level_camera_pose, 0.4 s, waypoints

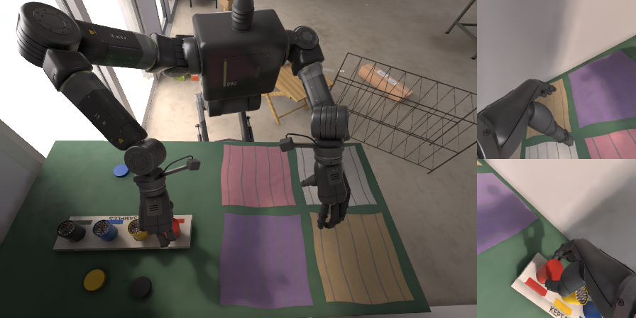R -150 624 183, 0 100 0, 17 0 -99, 41, tips 16 15 124, 23 71 125, 7 72 125, -10 43 55, -22 42 50. L 228 543 229, 0 100 1, -26 -1 97, 96, tips 15 12 123, 21 -106 124, 4 -106 125, -13 -107 122, -28 -104 102. Base. Camera 1529, 5 83 55, 100 -6 0
R463656296500600500517500401041t500500500i500500500m500500500r500500500l500500500 L557636307500600501474499597096t500500500i500500500m500500500r500500500l500500500 B500500500

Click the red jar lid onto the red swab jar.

R463656296500600500517500401039l501500500
